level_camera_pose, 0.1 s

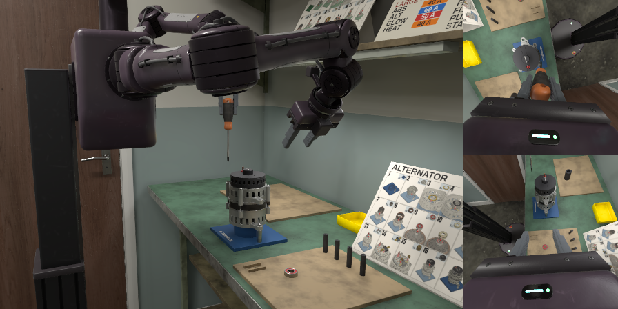R 157 129 925, -29 71 65, 91 0 41, 50. L -11 78 1260, 1 99 -13, -99 -1 -10, 33. Base. Camera 494, 0 17 99, 100 0 0
R539532481471571565591500541050 L497519565501599487401499490033 B500500500

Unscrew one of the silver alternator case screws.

R539532481472571565591500541050 L497523566499600494404501527023
